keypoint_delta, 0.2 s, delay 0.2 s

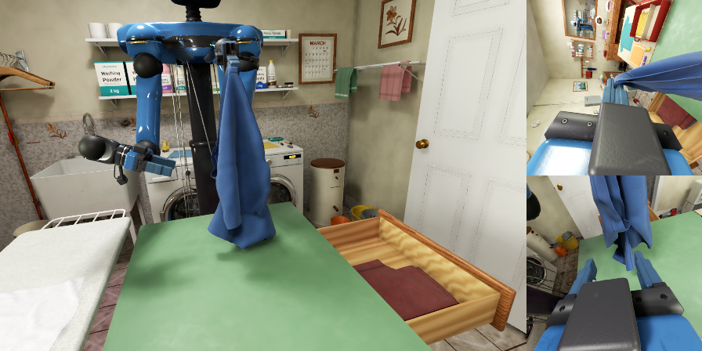R -309 237 813, 91 37 16, 18 0 -98, 70. L -79 -55 833, 23 31 -92, -7 95 30, 4. Base. Camera 697, -1 32 95, 100 4 0

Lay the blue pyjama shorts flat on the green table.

R518502497495499505501499515 L515500503471504496469495493 B500500500
